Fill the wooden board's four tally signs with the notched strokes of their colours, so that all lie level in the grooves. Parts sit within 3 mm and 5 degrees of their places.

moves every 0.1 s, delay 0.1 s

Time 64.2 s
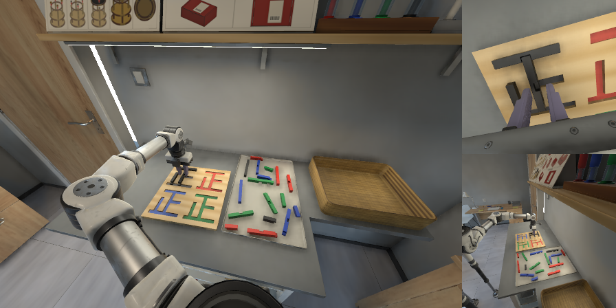C538 R441642386500600500598500480024e430571298 E503538

R545496474500522500500e493494488
R553499470500525500500e494497490
R555500468500527500500
R556500467499528500500
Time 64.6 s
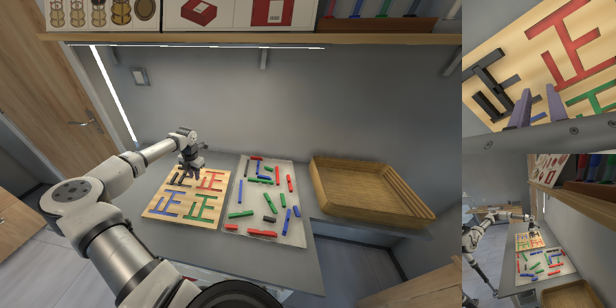C538 R459639376499600500588501452024e427568293 E503538

R556501467499527500500
R556501467499527500500
R556500468500527500500
R557500468500528499500
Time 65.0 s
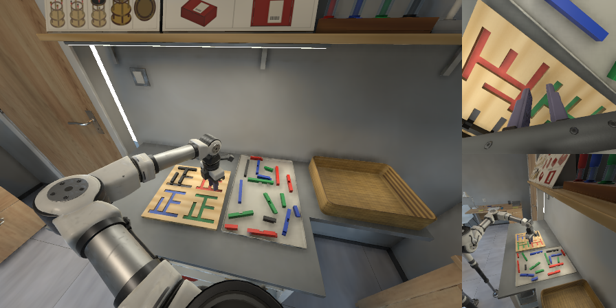C538 R483639362499600500561501421024e428566293 E503538

R557501468499528499500
R556501467499527500500
R556500467500527500500
R555500468500527500500
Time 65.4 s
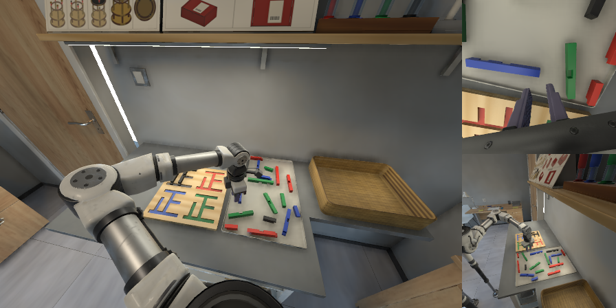C538 R508639348499600500524501403024e433565301 E503538

R554501469499526499500
R549503472499523499500
R539504477500519500500
R527504484500513500500
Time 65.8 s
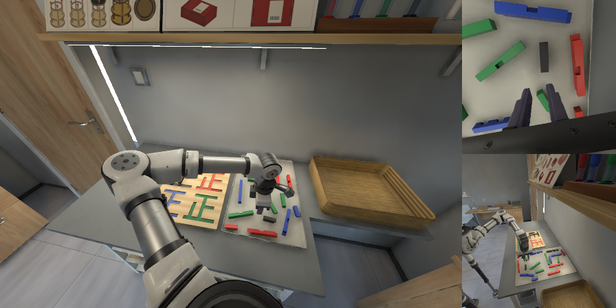C538 R528640337500600500490500401024e445565313 E503538

R515504492500507499500
R506504497499503499500
R502503499
R500501500500500500500
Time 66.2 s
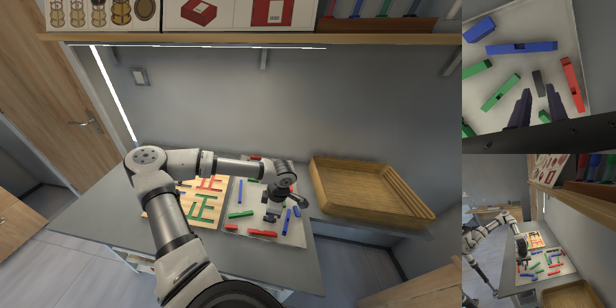C538 R538642331500600500473500404024e451566318 E503538

hold
hold
R500500500
hold
R500504500e500506501
